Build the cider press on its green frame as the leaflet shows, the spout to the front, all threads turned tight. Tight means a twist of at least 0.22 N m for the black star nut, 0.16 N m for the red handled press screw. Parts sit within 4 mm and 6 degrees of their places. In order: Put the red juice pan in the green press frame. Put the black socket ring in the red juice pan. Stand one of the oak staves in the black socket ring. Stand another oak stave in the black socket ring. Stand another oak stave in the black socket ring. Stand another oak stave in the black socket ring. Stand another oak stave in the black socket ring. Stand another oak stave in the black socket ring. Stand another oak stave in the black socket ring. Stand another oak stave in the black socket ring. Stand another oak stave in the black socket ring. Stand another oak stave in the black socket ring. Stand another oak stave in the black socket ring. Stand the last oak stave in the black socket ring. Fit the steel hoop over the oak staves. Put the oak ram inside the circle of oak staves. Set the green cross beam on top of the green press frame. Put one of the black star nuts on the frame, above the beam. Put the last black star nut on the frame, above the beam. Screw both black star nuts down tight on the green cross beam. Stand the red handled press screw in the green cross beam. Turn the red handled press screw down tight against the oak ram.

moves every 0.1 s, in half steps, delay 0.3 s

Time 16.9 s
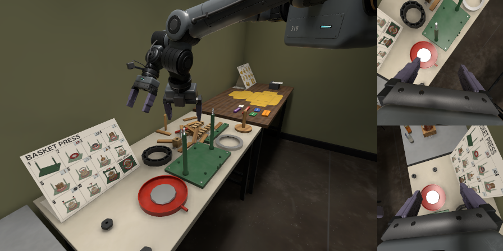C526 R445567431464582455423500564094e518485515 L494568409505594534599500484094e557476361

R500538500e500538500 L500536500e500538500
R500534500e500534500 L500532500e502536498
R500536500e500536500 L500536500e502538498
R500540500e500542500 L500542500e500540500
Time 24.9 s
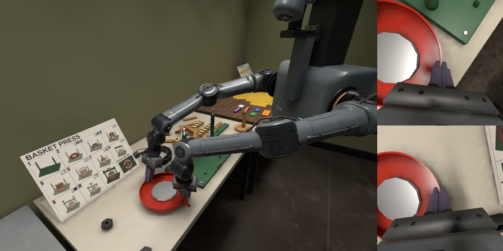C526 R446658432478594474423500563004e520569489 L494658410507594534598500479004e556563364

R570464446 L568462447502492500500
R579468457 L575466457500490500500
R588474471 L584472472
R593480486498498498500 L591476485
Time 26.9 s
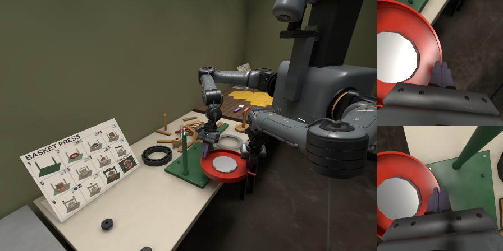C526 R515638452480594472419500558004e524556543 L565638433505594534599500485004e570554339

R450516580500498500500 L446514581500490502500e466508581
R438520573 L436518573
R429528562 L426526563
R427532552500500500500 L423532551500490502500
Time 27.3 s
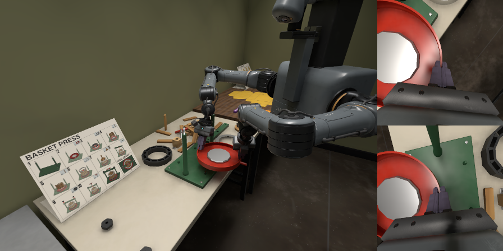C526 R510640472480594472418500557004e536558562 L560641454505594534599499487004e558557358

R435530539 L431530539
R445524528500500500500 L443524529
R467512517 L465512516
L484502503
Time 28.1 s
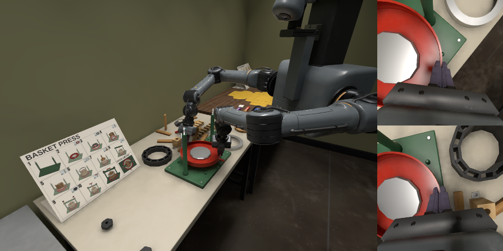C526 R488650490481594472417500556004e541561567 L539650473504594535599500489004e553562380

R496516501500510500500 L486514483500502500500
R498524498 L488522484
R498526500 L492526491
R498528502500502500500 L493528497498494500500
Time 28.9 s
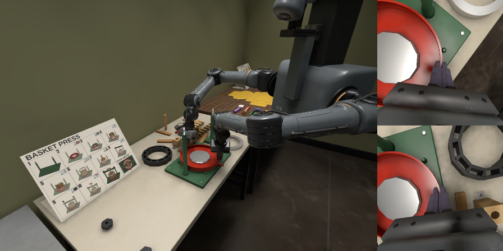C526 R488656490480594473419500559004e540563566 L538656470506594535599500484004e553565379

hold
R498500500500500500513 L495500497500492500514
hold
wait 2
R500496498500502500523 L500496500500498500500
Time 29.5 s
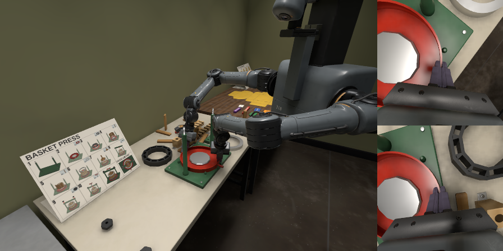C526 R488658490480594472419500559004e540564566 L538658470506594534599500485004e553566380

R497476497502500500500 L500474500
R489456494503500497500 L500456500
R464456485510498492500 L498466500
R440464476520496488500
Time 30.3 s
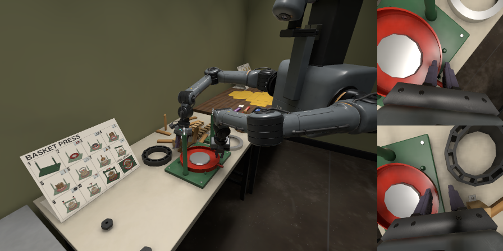C526 R481650487485597480419500558040e533560557 L537652470505594534599500487018e553563378

R455504479514498491500e473490393
R479532490507500496500
R496530501
hold
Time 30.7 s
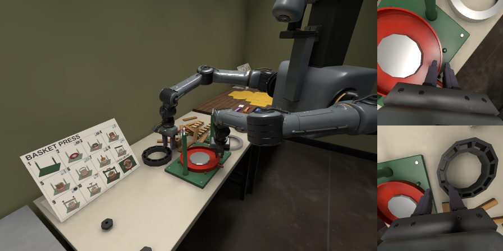C526 R466644480498600497416501555040e520553529 L537652470505594534599500487018e553562378

R498500500
hold
R500502500
R502518500
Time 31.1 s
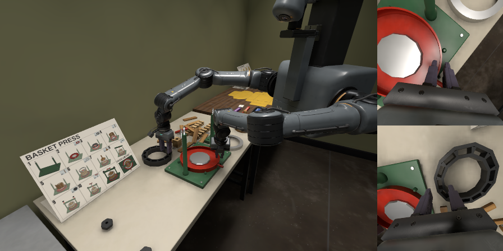C526 R463648479500600500417500555040e518555521 L537652470505594534599500487018e553562378

R500534500
R500542500
R500544500
R502542498
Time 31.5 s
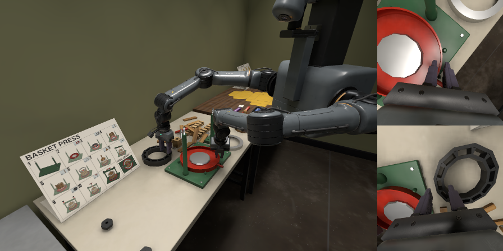C526 R463650479500600500416500555040e518556521 L537652470505594534599500487018e553562378

R502538500
R500522500
hold
R498500500
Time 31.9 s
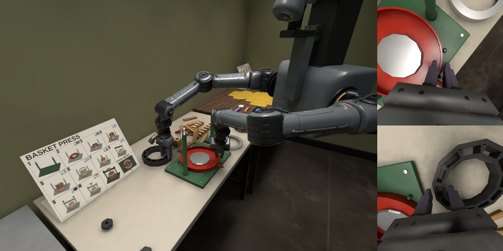C526 R463659479500600500416500555040e518561519 L537652470505594534599500487018e553562378

R500500500500500500460
hold
R500500500
hold
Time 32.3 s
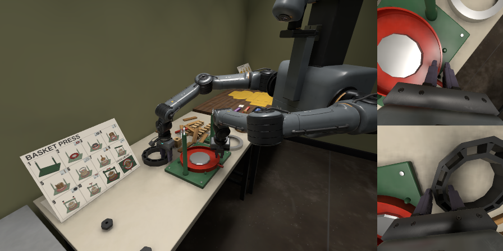C526 R463662479500600500416500555040e518563518 L537652470505594534599500487018e553562378

hold
hold
hold
hold
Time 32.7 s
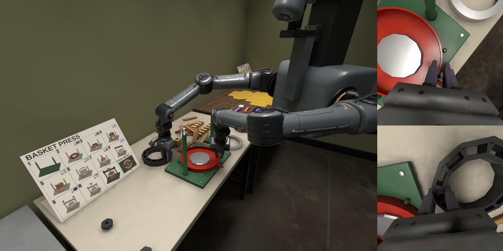C526 R463662479500600500416500555027e518563518 L537652470505594534599500487018e553562378

R500474500 L506488478496500501500
R500448500 L515474454490500502500
R496424499 L518460433486500503500
R498416498 L524454419484500501500
R500424498e504450507 L528450410482500502500
R500444500e504452501 L529450408480500502500
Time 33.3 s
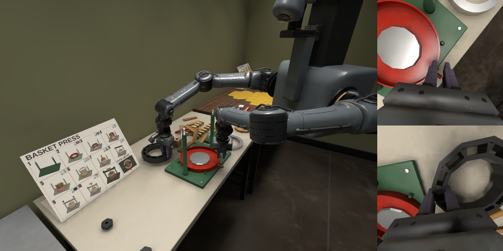C526 R463655479500600500417501555027e518560520 L539648463504595530599500487018e553559375

R500468502 L529448408480500500500
L527448408482500500500
L528448410482500502500e533422464
R498500498502500502500 L527452415482500502500e536416470
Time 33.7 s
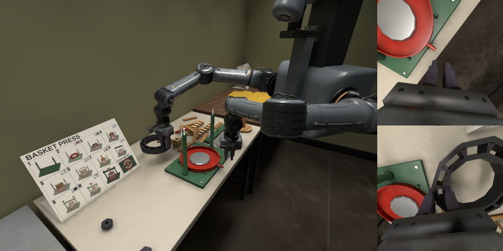C526 R463640479500600499416501555027e519550522 L545637444502599517599500487018e557548364

L521460428484500501500e534430478
L515470448488500501500e530444485
L508484472494500499500e518466496
L502494491
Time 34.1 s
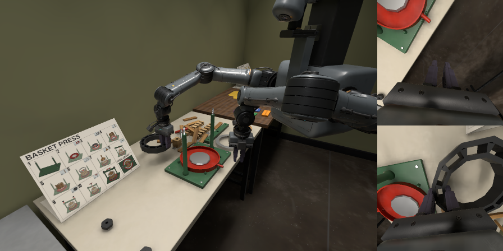C526 R463640479500600500416500555027e519548521 L551626425500600504599501487018e564533355

hold
hold
R500498500 B499500499
B496497489
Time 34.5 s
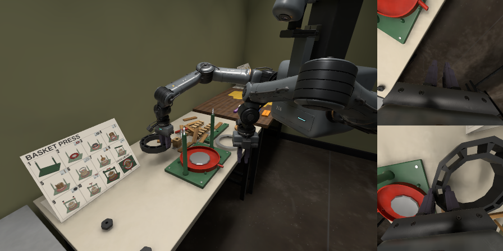C526 R463640479500600500416500555027e519548521 L553623419500600500599500487018e568526353

R500498502500500502500 B490491471
B484486455
B481484449
B483485454
B488490468
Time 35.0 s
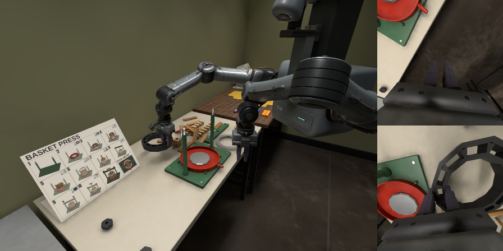C526 R466640486500600500419500558027e523548527 L553623423500600500599500484018e566525357

B495495485
B497495486
B493490472
B487484456
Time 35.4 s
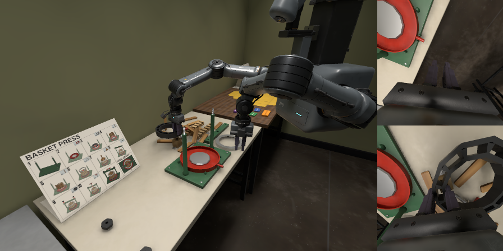C526 R478640518500600500427500569027e540548550 L556623444500600500596500470018e559525375

B485481449
B486483454
B490488468
hold
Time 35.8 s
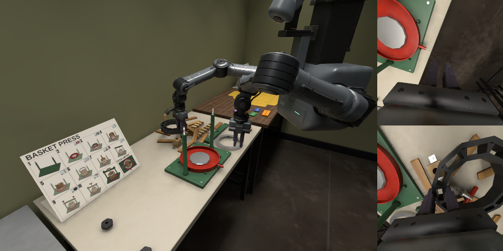C526 R485640533500600500433500574027e550548561 L556623453500600500593500463018e555525386

hold
hold
hold
hold
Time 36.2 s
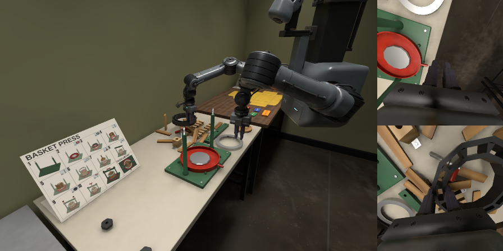C526 R498640556500600500441500581027e564548576 L561623469500600500589500454018e551525400

hold
hold
R499498494 L499500494
R496500472500492500500 L499502476
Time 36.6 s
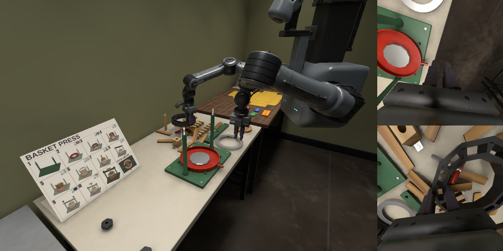C526 R497640554500600500441500580027e563548575 L560623467500600500589500454018e551525400

R494502442500484500500 L496506452
R489502412502478502500 L492508426
R488504398502476502500 L494510413
R490504394500474500500 L496508423
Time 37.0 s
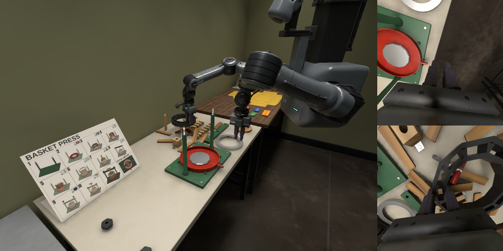C526 R496640553500600500440500580027e563548574 L560623466500600500589500454018e552526397

R492504395500472500500 L498506443
R500504396500472502500 L498504470
R510504396500472502500
R523502399500472502500
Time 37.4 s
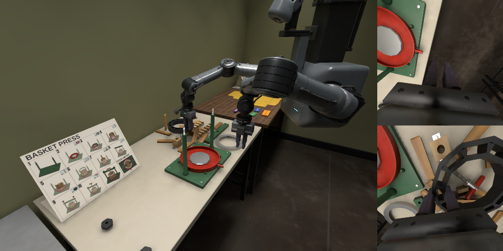C526 R494641531500600500425500567027e557549561 L559625449500600500589500454018e556528381

R537504404500470502500
R553504411500470502500
R564504417500472500500
R572502423500472500500
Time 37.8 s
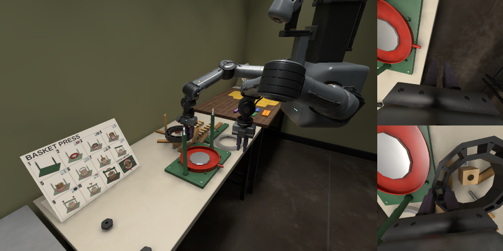C526 R497643508500600500413500549027e554550548 L559626445500600500589500454018e557529377

R577504428500472500500 L500500500
R579504430500474500500
R576506435500476500500
R561516448500480500500e498498474
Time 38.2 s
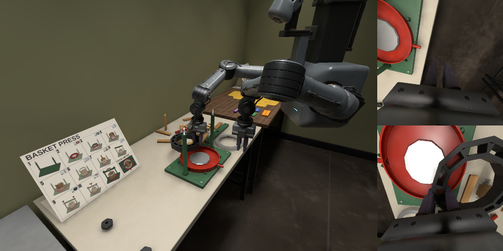C526 R510644489500600500404500528027e553549543 L559626445500600500589500454018e557529377

R540524465500486500500e498504474
R519516482500494502500e499508486
R503504495500498502500 Le502494502
hold
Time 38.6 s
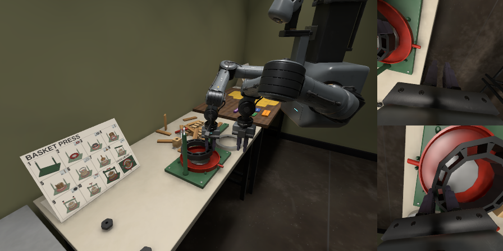C526 R526646475500600500401500510027e553549538 L559626445500600500589500454018e557529377

hold
R500500500
hold
R500506500
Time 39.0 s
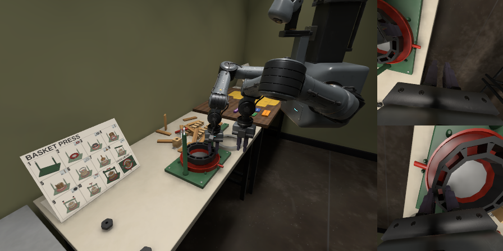C526 R529648473500600500400500507027e553550536 L559626445500600500589500454018e557528377

R500516502498500500500
R502522502
R500524500
R498522498
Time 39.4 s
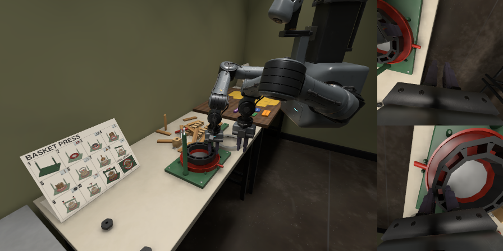C526 R529649473500600500400500507027e553550536 L559626445500600500589500454018e557528377

R500520500
R500514500
R500506500
hold
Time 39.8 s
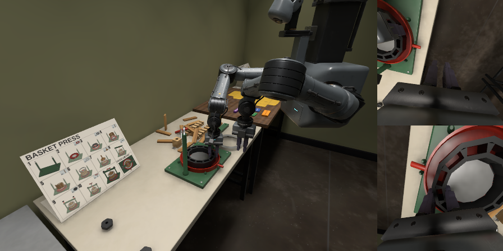C526 R529654473501600499400501507027e552554535 L559626445500600500589500454018e557528377

hold
R500506500500500500512
hold
hold
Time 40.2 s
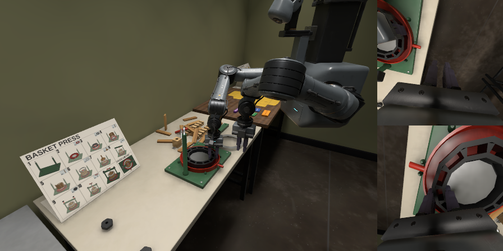C526 R529656473500600500400500507027e552554535 L559626445500600500589500454018e557528377

hold
hold
R500500500
R500482500500500500507
R500452500
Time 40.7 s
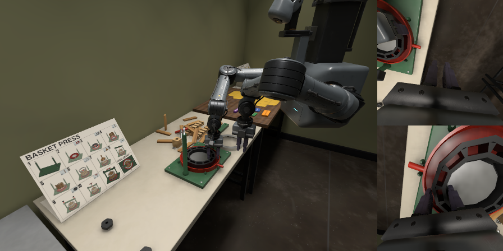C526 R529657473500600500400500507039e552555535 L559626445500600500589500454018e557528377

R488434511498502498500
R467436527496506499500
R445454547495508497500
R429476558497506497500
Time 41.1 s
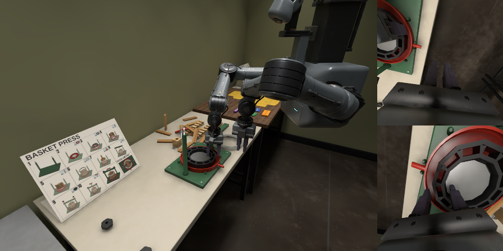C526 R529650473500600499400500507046e553552536 L559626445500600500589500454018e557528377

R424492565498506498500
R423496572496508499500
R431498580496508499500
R445500587496506499500
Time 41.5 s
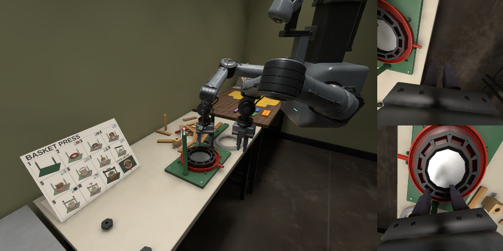C526 R516642484502600496401502512046e554547543 L559626445500600500589500454018e557528377

R463498594496508499500
R480498598495508497500
R497498603497506497500
R512496602498506498500
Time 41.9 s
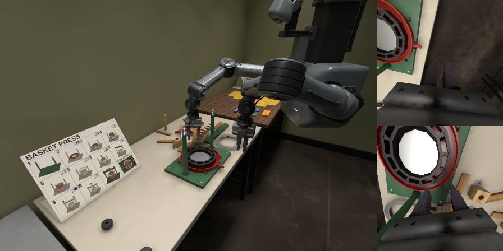C526 R502641502503600492402504517046e555547550 L559626445500600500589500454018e557528377

R522496602498506498500
R526496603497508497500
R522508585497506497500
R514526556498504498500
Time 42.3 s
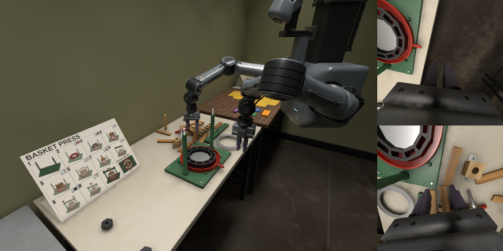C526 R502640524504599490403506523046e559546565 L559626445500600500589500454018e557528377

R508530527
R502516510
hold
hold
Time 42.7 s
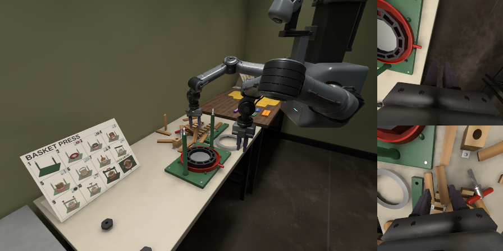C526 R507644540505599488404508526046e566547578 L559626445500600500589500454018e557528377

hold
R500526498497502497500
R499552496496502493500
R500562498499502494500
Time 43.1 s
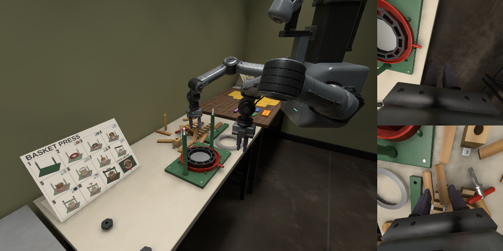C526 R507645541505599488404508526046e566548579 L559626445500600500589500454018e557528377

R500554498500502498500
R500532500
R500510502
hold
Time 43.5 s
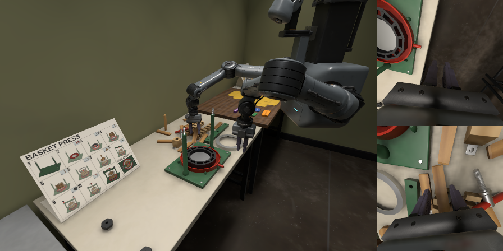C526 R506655540509599486405513527046e563554576 L559626445500600500589500454018e557528377

R498500500500500500460
R500500500500500500460
R500500500500500500460
hold
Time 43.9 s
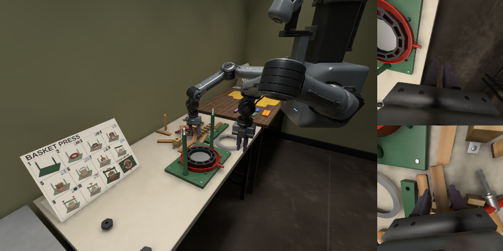C526 R507658541509599486405513528046e563556575 L559626445500600500589500454018e557528377

hold
R500500500500500500465
hold
hold
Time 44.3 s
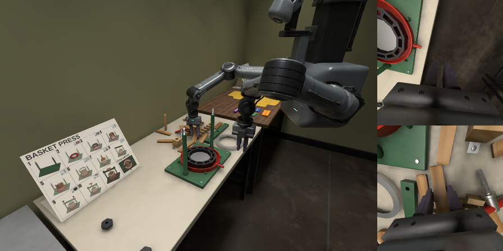C526 R506658541509599486405513528030e563556575 L559626445500600500589500454018e557528377

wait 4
R499470496497500503500 L491496508502494500512
R498444490491502506500 L481494516503486497500
R494444483480504510500e530476545 L469490527507480494500
R495462475470506515500 L460486535509474494500
R496470470467508517500 L455484540510468492500
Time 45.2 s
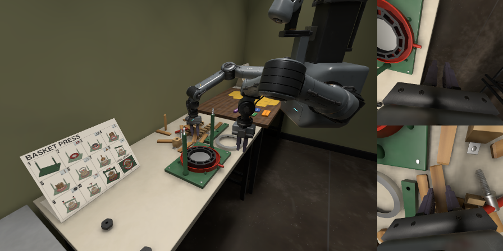C526 R507656540508598485405512528028e564555576 L558625445500600501590500456018e557528377

R496472470467508517500 L452482543510466492500
R494472471467508517500 L450482543510466492500
R494472471467508517500 L450482543510466490500
R494472471467508517500 L448482544510466488500
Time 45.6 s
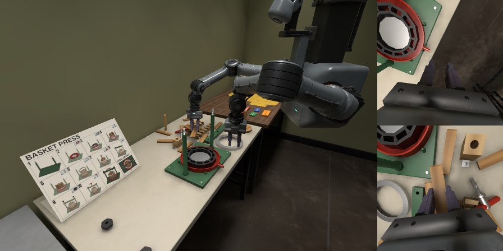C526 R505646535497594466405508530028e572553587 L550623453505600507596497474030e556529378

R494470471465508518500 L448482544510466488500
R494470473465508518500 L450482545510464488500
R495470475467508517500 L450480545509464486500e487506527
R495470475467506517500 L450480543509466484500
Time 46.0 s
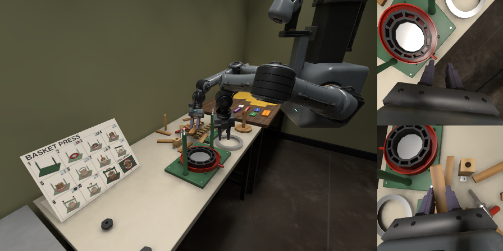C526 R504639529483582445406503534028e581558598 L539618462510598516600490499030e554532382

R494470473465506518500 L448480544507468484500
R497470474465508518500 L450482543507468484500
R497468474467508517500 L450482543507466484500
R495468477466506515500 L450482543506468482500
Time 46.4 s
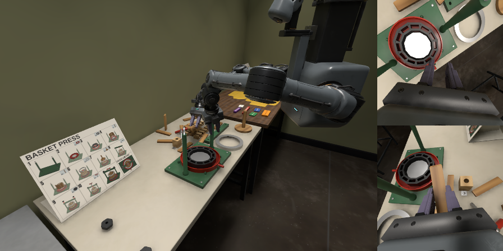C526 R503633523471565430408500539028e590564604 L529615471514596525596480522030e551534388

R495468475466506515500 L448480544506468480500
R495470478467506517500 L448480544506468480500
R498472480471506516500 L450480545504468481500
R499478484476504511500 L450480543504470479500
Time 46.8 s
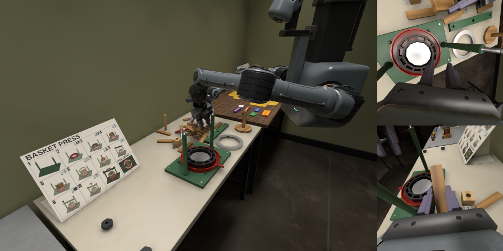C526 R502626517459538417410500544028e595571607 L516610482520592535582465545030e548536398

R497484488483502508500 L448482544504470479500
R497490497491502504500 L451484541504472481500
L458486535502476481500
R502502500 L467488527501482485500
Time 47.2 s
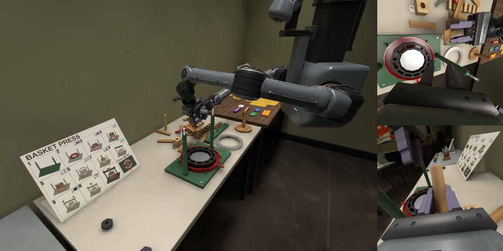C526 R501620513453517413412499547028e597578606 L507606490524587542565453560030e546539412

L476488521502486491500
L486494509
hold
hold
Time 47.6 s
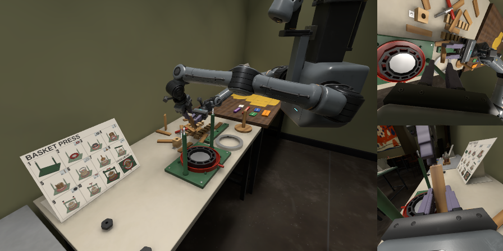C526 R501619512452511413412500548028e598580606 L496602499529582550542442570030e549541432

hold
L506516511500498500500
L513534524
L516540527
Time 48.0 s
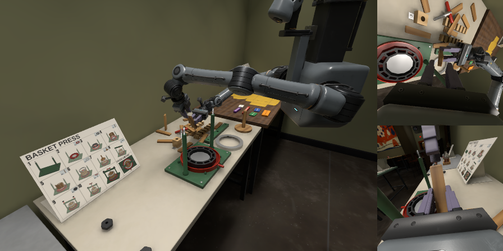C526 R501619512452511413412500548028e598580606 L494601500529581551539441571030e549541435

L513536524
L507522513
hold
hold
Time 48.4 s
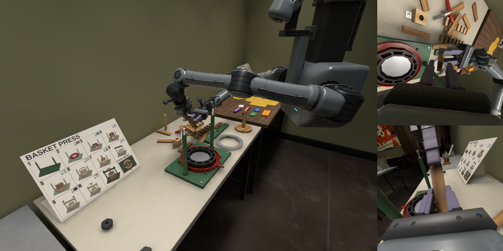C526 R501619512452511413412500548028e598580606 L497607505528581552539441571030e549545435

L500500500500500500470
hold
hold
hold
